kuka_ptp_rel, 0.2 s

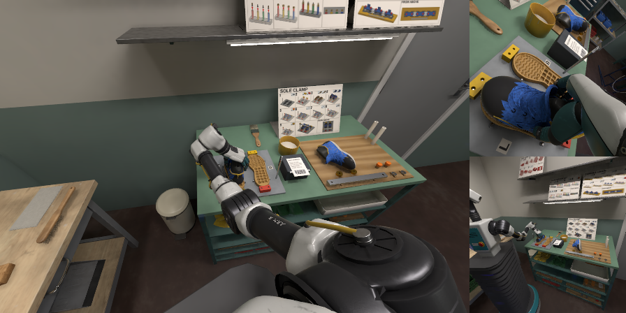R joints 41 -1 53 -34 -104 106, 544 -322 95, 5 3 -100, -35 -94 -5, 58, tips 15 11 124, 21 83 125, 4 85 125, -12 84 122, -28 87 109. Torso joints 455. Base. Head -30 45. Camera 64 -44 710, 61 -35 -71, -50 -87 0

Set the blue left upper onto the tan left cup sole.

PTP_REL {A1 0.11, A2 0.16, A3 -0.91, A4 0.22, A5 0.72, A6 0.38}
GRIP(42.8)
SET_little({little_x 1.2, little_y 0.0, little_z -0.8})
